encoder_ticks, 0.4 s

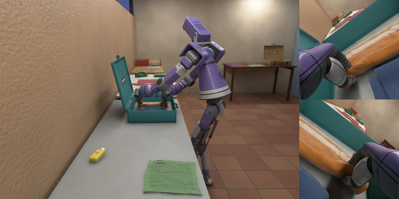R joints 49 -8 -81 65 -9 -111 123, 404 31 36, 15 -20 -97, 57 -78 25, 16, tips 13 32 124, 21 63 125, 4 63 126, -13 63 122. L joints 54 22 -35 42 92 -48 -78, 579 163 35, 14 -20 -97, -57 79 -25, 14, tips 17 -34 124, 21 -63 126, 4 -63 125, -12 -63 122. Torso joints 507. Base. Camera -716 1727 683, 58 -76 -28, -80 -60 -2
2607,1959,1127,2788,1948,785,3444,16,13,32,124,21,63,125,4,63,126,-13,63,122,2660,2302,1650,2529,3096,1502,1163,14,17,-34,124,21,-63,126,4,-63,125,-12,-63,122,507,0,0,2048

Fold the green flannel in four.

2630,1973,1111,2825,2016,778,3460,34,15,20,124,21,73,125,4,73,125,-12,73,121,2660,2329,1617,2584,3053,1500,1247,32,14,-21,124,21,-72,125,4,-72,125,-12,-72,122,507,0,0,2048
